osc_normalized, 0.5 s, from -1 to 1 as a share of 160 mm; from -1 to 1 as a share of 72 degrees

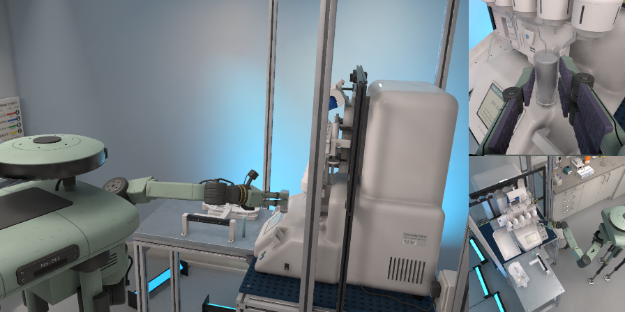R 786 -214 263, 88 -42 -22, -43 -90 1, 28. Base. Camera -350 -847 785, 78 56 -28, 59 -81 2

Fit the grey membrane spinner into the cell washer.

[-0.013, -0.135, -0.026, -0.003, -0.003, 0.047, 0.64, 0.000, 0.000, 0.000]
